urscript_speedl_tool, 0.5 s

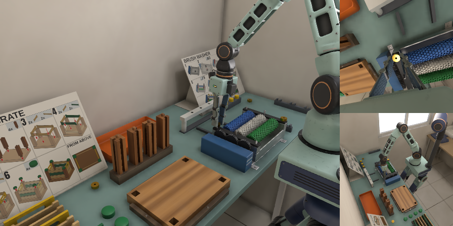R 196 538 1002, -6 100 -6, 76 8 65, 24. Base. Camera 654, 0 45 89, 100 0 0

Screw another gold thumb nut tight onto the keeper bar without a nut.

speedl(in_tool([-0.002, -0.005, 0.001, 0.02, 0.16, 2.04]), a=5)
rq_move(255)
set_base([0.000, 0.000, 0.000])
